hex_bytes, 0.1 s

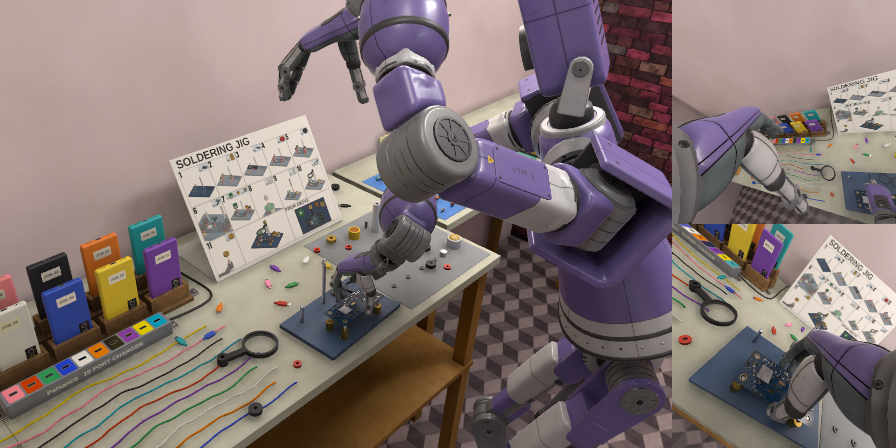R 57 817 1034, 0 100 0, -77 0 64, 55, tips 15 9 124, 24 79 125, 6 78 125, -10 41 61. L -8 336 948, 0 100 0, 98 0 -19, 96, tips 15 12 123, 21 -106 124, 4 -106 125, -13 -107 122. Base. Camera 877, 1 52 85, 100 -3 0

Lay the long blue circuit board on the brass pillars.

80080481E800800800963800800800800800800800800800800800800800800800800800800000800800800800800800800800800800800800800800800
